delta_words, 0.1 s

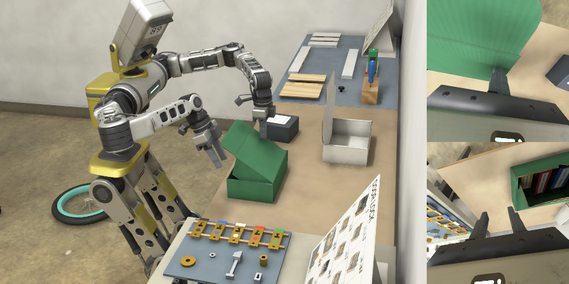R -27 805 1439, 40 91 -13, 32 0 95, 43. L 129 839 1675, 0 100 0, 32 0 95, 0. Base. Camera 989, -3 46 89, 100 6 0

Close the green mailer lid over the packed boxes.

R left 14 down 1 away 7 tipaway 2 tipleft 6 open 8 L left 9 down 18 away 4 tipaway 0 B500500500
